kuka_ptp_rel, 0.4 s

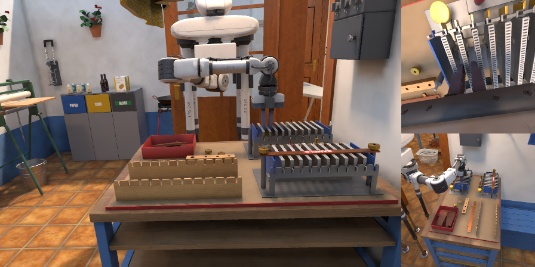R joints 35 101 -83 122 103 -90 -93, 598 184 118, 0 0 -100, -2 100 0, 13. Torso joints 682. Base. Camera 1578 -3 391, -96 -6 -29, -5 100 -5

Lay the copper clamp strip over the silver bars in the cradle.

PTP_REL {A1 8.95, A2 3.36, A3 3.68, A4 -2.79, A5 4.68, A6 -2.03, A7 6.76}
